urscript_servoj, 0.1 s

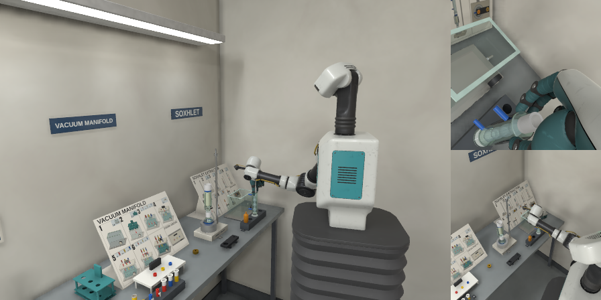R joints 16 42 81 4 -95 79, 410 -609 187, -1 0 -100, 0 -100 0, 28, tips 15 23 124, 24 66 125, 6 67 125, -10 41 63, -21 39 57. Torso joints 455. Base. Camera 90 1046 766, 28 -94 -19, -96 -29 -1
servoj([0.2865, 0.7301, 1.4202, 0.0612, -1.6518, 1.3779])
rq_move(181)
set_thumb([0.015, 0.023, 0.124])
set_index([0.024, 0.066, 0.125])
set_middle([0.006, 0.067, 0.125])
set_ring([-0.010, 0.041, 0.063])
set_little([-0.021, 0.039, 0.057])
set_torso([0.455])
set_base([0.000, 0.000, 0.0000])

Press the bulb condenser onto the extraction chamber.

servoj([0.2851, 0.7299, 1.4226, 0.0613, -1.6529, 1.3790])
rq_move(220)
set_thumb([0.018, 0.051, 0.115])
set_index([0.022, 0.051, 0.121])
set_middle([0.005, 0.054, 0.120])
set_ring([-0.010, 0.041, 0.061])
set_little([-0.020, 0.040, 0.055])
set_base([0.000, 0.000, -0.0001])
